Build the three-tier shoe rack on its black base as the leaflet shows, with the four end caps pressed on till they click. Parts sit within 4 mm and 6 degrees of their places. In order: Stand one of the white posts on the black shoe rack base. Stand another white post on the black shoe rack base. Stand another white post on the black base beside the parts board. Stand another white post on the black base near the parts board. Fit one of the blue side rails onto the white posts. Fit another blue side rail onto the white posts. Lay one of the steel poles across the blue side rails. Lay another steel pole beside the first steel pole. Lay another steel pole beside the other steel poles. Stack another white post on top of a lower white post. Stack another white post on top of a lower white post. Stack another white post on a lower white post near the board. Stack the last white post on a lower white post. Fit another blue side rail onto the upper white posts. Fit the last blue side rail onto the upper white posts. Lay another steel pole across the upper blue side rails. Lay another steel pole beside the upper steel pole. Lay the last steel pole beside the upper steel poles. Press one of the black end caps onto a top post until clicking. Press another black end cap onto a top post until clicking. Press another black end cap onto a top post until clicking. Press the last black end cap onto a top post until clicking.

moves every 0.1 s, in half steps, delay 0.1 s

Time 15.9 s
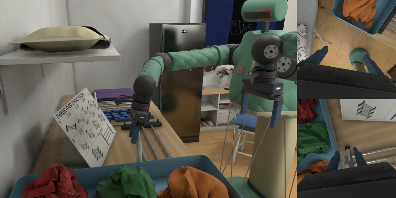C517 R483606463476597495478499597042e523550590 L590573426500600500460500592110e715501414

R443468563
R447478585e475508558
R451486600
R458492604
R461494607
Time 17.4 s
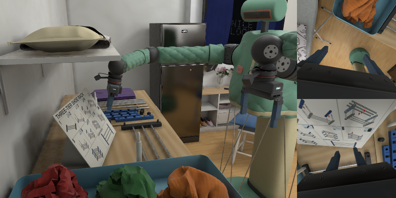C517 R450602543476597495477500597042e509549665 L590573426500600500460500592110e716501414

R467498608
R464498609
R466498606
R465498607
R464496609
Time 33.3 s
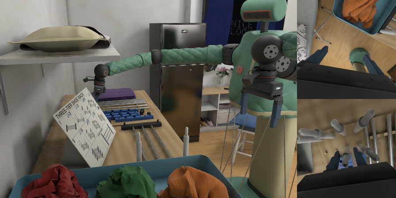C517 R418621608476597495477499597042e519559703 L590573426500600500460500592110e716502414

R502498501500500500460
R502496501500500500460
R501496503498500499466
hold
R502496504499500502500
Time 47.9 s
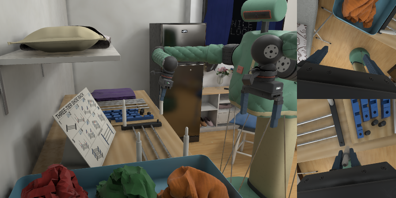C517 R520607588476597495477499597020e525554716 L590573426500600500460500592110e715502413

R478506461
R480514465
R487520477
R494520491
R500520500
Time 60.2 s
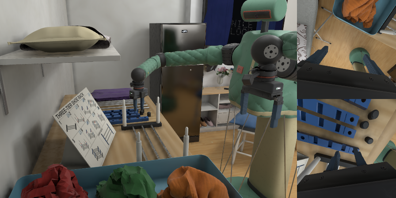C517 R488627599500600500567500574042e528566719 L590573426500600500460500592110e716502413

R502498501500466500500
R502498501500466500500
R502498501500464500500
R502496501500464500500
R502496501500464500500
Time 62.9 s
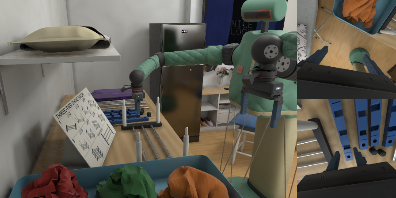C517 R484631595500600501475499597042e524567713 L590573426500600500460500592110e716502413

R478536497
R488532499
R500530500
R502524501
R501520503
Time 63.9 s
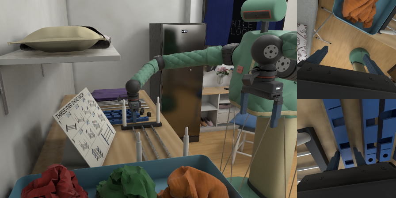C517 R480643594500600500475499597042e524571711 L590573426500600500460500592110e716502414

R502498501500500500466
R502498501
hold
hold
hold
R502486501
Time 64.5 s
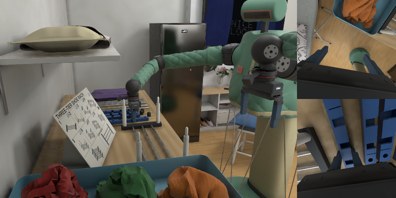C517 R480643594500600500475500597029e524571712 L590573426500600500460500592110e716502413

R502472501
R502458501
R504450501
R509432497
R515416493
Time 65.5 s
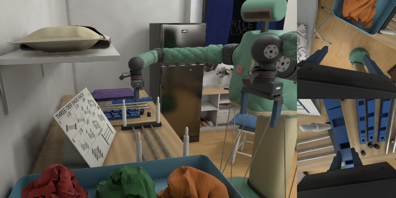C517 R486607589499600500475500597029e522557711 L590573426500600500460500592110e716502414

R534422451500502500500
R538444434
R541462419
R544476404
R545486400e470494402
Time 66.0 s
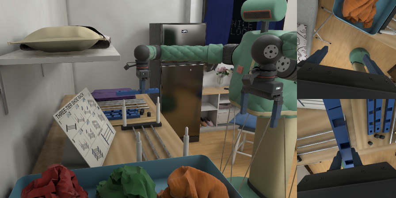C517 R495591571500600500476500597029e516549697 L590573426500600500460500592110e716502413

R546494398e474496397
R546498398e477500395
R542500400
R542500400497502501500
R543502398
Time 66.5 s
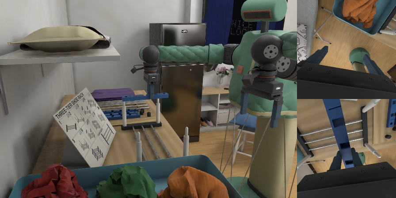C517 R507590542500600500476499597029e509548671 L590573426500600500460500592110e716502414

R543502401
R543502401
R543500401
R543500398
R542500400
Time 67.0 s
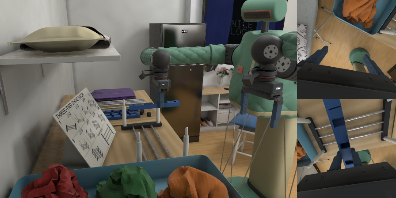C517 R518592514500600500477500597029e508548643 L590573426500600500460500592110e716501414

R542502400
R543502401
R539502411
R532500425
R521498451
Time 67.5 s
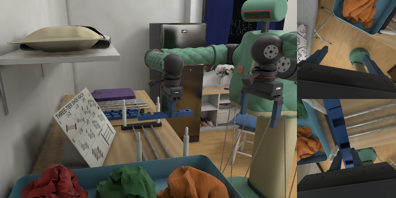C517 R529594485500600500477500597029e514548611 L590573426500600500460500592110e715501414

R514498473
R507496490
R504496498
hold
R502498501500502500500
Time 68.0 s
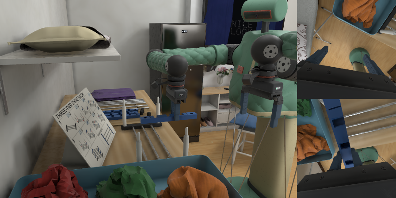C517 R531594481500600499477500597029e515548607 L590573426500600500460500592110e715501414

hold
hold
hold
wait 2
R502494504
hold
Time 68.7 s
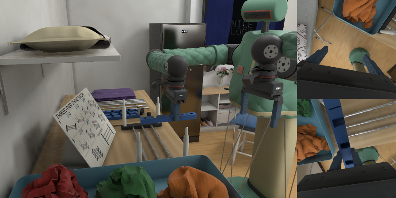C517 R531594481500600500477500597029e516548607 L590573426500600500460500592110e715501414

hold
hold
R496496492
R489498480
R482502466
R477506455
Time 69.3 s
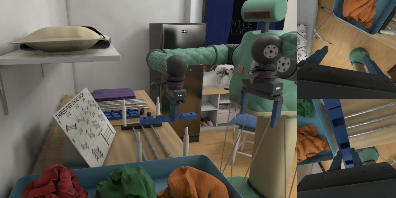C517 R529594478500600500477500597029e517548603 L590573426500600500460500592110e715501414

R479512459
R484520470
R492524487
R498522499
R502524504
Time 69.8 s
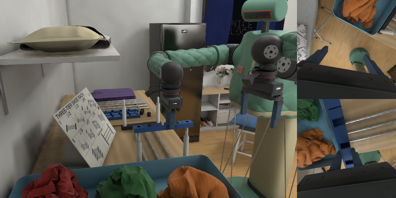C517 R524599470500600500478500597029e519550597 L590573426500600500460500592110e715501414

R502528504
R502528501
R502526501
R502520501
R502514504
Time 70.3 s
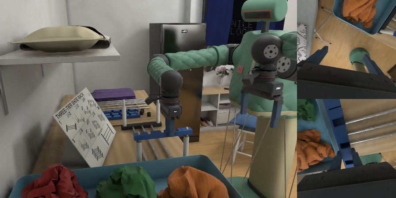C517 R524608469500600500477500597029e520554597 L590573426500600500460500592110e715501414

hold
hold
R501498503
hold
R502500501500500500513
hold
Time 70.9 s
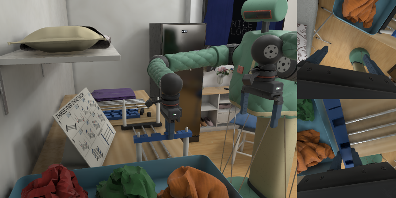C517 R524609470500600499477500597029e520555597 L590573426500600500460500592110e715501414

hold
hold
hold
hold
R502484504
R501472506
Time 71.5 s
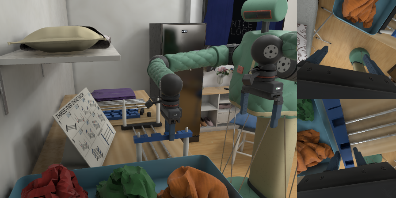C517 R524609469500600500477500597042e520555597 L590573426500600500460500592110e715501414

R498462513
R493456524
R485458550
R476468573
R471482592
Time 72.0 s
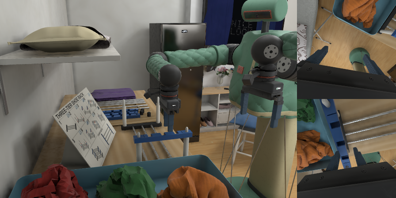C517 R522600477500600500478500597042e516550607 L590573426500600500460500592110e715501414

R467494601
R468504604
R468510604
R468512599
R468514599
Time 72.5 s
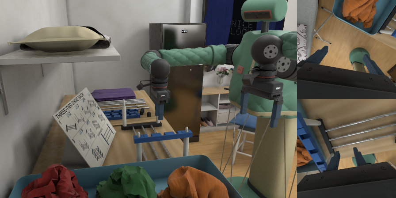C517 R514600501499600499477501597042e510551629 L590573426500600500460500592110e716501414

R469516602500502500500
R469516602
R465516604
R467516601
R469518602503500499500
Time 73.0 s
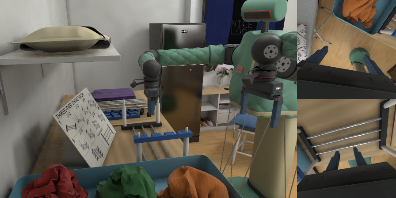C517 R504605531499600499478501598042e509555661 L590573426500600500460500592110e716501414

R470518601
R466518603
R466518603500502500500
R467516601
R469516602
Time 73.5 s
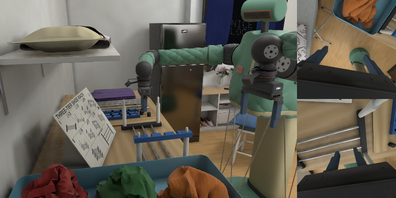C517 R495611558500600500479500598042e513557687 L590573426500600500460500592110e716502414

R468518604
R468518599
R467516601e527502570
R466516603500502500500e530500569
R467516601
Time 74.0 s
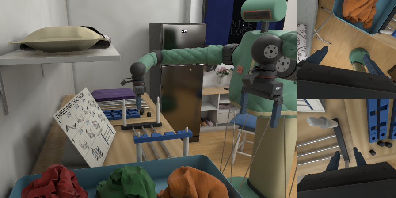C517 R486616586500600500479500598042e522558711 L590573426500600500460500592110e716502414

R468516599
R468518599
R468518604
R469518602
R467516598502502501500e532498546
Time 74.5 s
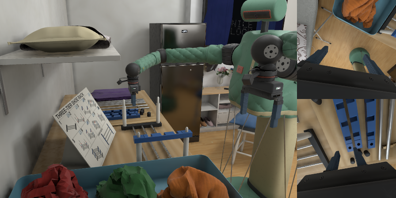C517 R477622613500600499480500598042e533560729 L590573426500600500460500592110e716502413

R471514589e527494538
R477510572
R485508550
R490504532
R497500515
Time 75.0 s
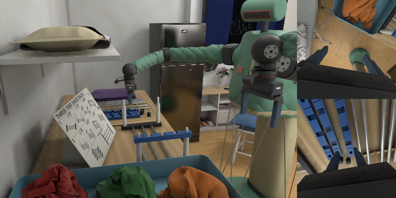C517 R471625632499600500481500598042e540559738 L590573426500600500460500592110e716502413

R500500507
hold
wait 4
R502498501
hold
hold
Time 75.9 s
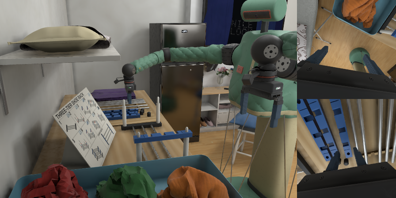C517 R471626633499600500481500598042e540559739 L590573426500600500460500592110e716502413

hold
R494504501
R487514498
R475526495499500497500
R466538493
R467542495
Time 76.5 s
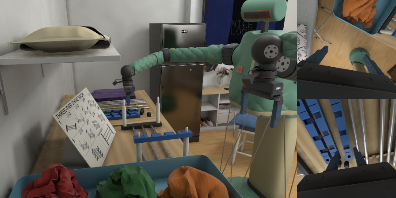C517 R466630632501600500481500598042e538561735 L590573426500600500460500592110e715502413

R478538497
R490532500
R499530502
R501526503
R502518501
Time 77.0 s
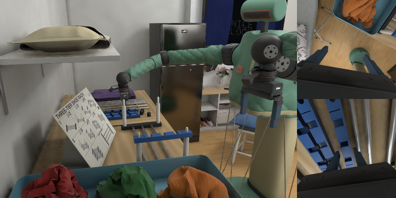C517 R462640632501600500481500598042e536565732 L590573426500600500460500592110e716502413

hold
R501502503
R501498503500500500460
R503498502500500500460
R502498501500500500463
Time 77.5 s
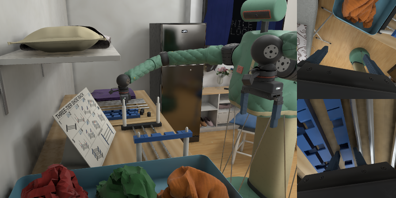C517 R462643632501600500481500598029e536566732 L590573426500600500460500592110e716502413

hold
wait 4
R503486502
R503472502
R505450496
R512434486
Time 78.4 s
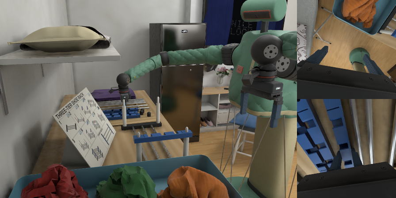C517 R462639631501600500481500598029e536564732 L590573426500600500460500592110e716502413

R528424470e486470485
R543422455e484474481
R556424444500498500500e483482479
R566432439e481486475
R569436435500498500500e479482474
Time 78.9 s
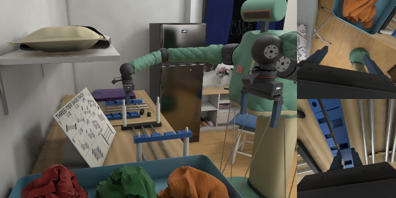C517 R471622622500600501480500598029e534558731 L590573426500600500460500592110e716502413

R570440437500498500500e477486467
R569442435498498499500e477484467
R571444435498498499500
R572444433
R571444435500498500500
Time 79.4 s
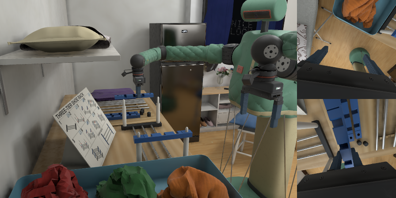C517 R489606604500600500478500598029e529553724 L590573426500600500460500592110e716502413

R563452444
R553458454
R539470468
R522480481
R509490494
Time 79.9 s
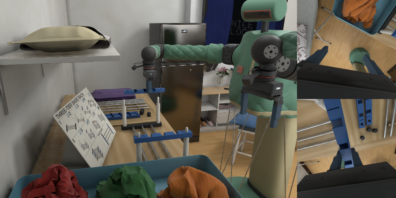C517 R505594589500600501478499597029e523549713 L590573426500600500460500592110e715502413

R506494499
hold
hold
hold
R496498492
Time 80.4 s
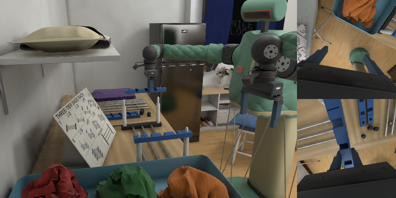C517 R506593588500600500478500597029e522549712 L590573426500600500460500592110e716502413

R489500480498498499500e486496474
R480504465e481498458
R474506456
R478514458499500502500
R486520471
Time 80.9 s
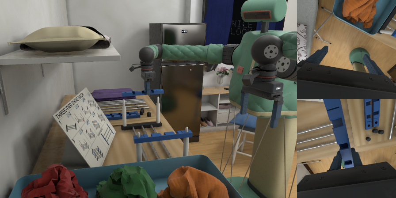C517 R500596578501600500477500597029e518549703 L590573426500600500460500592110e716502413

R495524487
R498526499
R501528503
R501528503
R501528503
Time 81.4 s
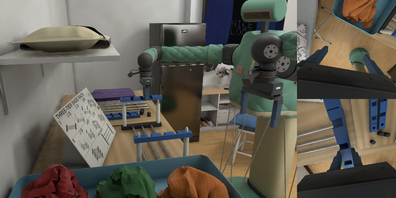C517 R499604576501600500477501597029e518553701 L590572426500600500460500592110e716502414

R502526501
R503522502
R502514504
R502506504
hold
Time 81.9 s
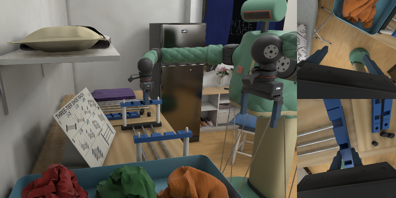C517 R499609576501600500477500597029e518556701 L590573426500600500460500592110e716502414

hold
hold
R501502503500498500513
hold
R502502501
hold
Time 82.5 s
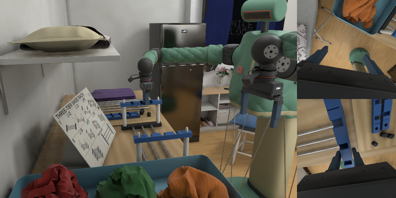C517 R499609576501600500476500597043e518556701 L590573426500600500460500592110e716502413

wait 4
R502496504
hold
hold
R501498503
hold
R501496503
R502486501
